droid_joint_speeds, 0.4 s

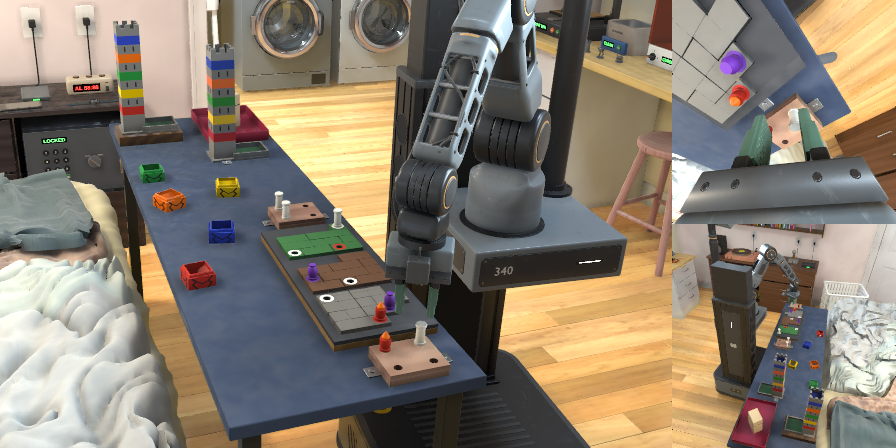R joints 45 22 119 -1 38 -19, 337 -276 78, 0 -1 -100, 42 91 -1, 35. Torso joints 358. Base. Camera 1347 -699 707, -87 25 -42, 27 96 3

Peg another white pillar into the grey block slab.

[-0.08, 0.17, -0.09, 0.00, -0.08, 0.08, 0.62, 0.000, 0.000, 0.000, 0.000]
